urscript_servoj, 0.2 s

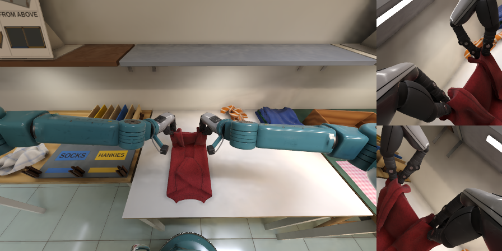R joints 82 41 -92 122 18 -60 75, 523 -66 934, 32 14 -94, 86 38 35, 0, tips 16 37 125, 22 52 126, 5 51 126. L joints 95 40 -106 122 17 -56 86, 523 69 934, 32 -14 -94, -85 39 -35, 0, tips 16 -38 125, 22 -51 126, 4 -50 125. Torso joints 282. Base. Head 0 46. Camera 159 0 1338, 70 0 -72, 0 -100 0
servoj([1.4345, 0.7175, -1.6088, 2.1212, 0.3168, -1.0526, 1.3102]) # right
rq_move(255) # right
set_thumb([0.016, 0.037, 0.125]) # right
set_index([0.022, 0.052, 0.126]) # right
set_middle([0.005, 0.051, 0.126]) # right
servoj([1.6525, 0.7009, -1.8564, 2.1208, 0.3031, -0.9828, 1.4998]) # left
rq_move(255) # left
set_thumb([0.016, -0.038, 0.125]) # left
set_index([0.022, -0.051, 0.126]) # left
set_middle([0.004, -0.050, 0.125]) # left
set_torso([0.282])
set_base([0.000, 0.000, 0.0000])
set_head([-0.0007, 0.7986])

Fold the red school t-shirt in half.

servoj([1.4051, 0.7506, -1.6104, 2.1890, 0.2627, -1.0585, 1.3212]) # right
set_thumb([0.019, 0.070, 0.109]) # right
set_index([0.018, 0.030, 0.115]) # right
set_middle([0.005, 0.041, 0.120]) # right
servoj([1.6253, 0.7324, -1.8559, 2.1877, 0.2420, -1.0001, 1.5102]) # left
set_thumb([0.019, -0.070, 0.109]) # left
set_index([0.018, -0.028, 0.115]) # left
set_middle([0.005, -0.040, 0.120]) # left
set_head([-0.0007, 0.7959])
